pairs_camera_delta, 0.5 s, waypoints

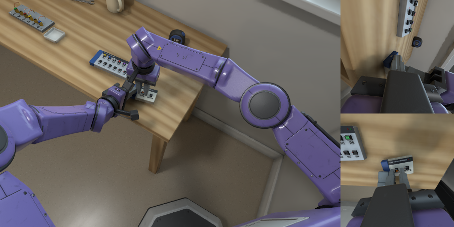R -96 -84 740, -12 47 88, 96 28 -1, 15. L -138 -86 750, 37 -46 81, 35 -73 -58, 0. Camera 1385, 12 -47 -88

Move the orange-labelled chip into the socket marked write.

R: position x=-3 y=+0 z=+12 rotation rx=-0.2 ry=+0.0 rz=+0.0 | L: position x=-1 y=+7 z=+13 rotation rx=-1.9 ry=-0.9 rz=+0.3
